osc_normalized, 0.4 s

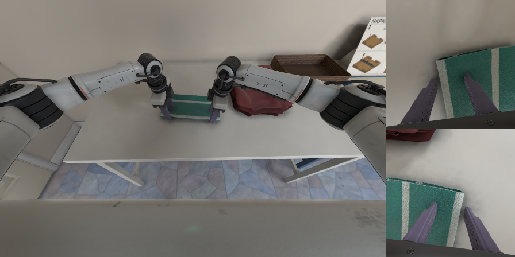R 546 -91 826, 11 8 -99, -99 6 -10, 56. L 565 114 825, 10 -10 -99, 99 -10 10, 56. Base. Head 0 56. Camera 141 0 1311, 56 0 -83, 0 -100 0

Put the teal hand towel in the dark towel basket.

[0.001, 0.000, -0.042, 0.000, 0.000, 0.000, 0.13, 0.000, 0.003, -0.043, 0.000, 0.000, 0.000, 0.13, 0.000, 0.000, 0.000, 0.000, 0.000]
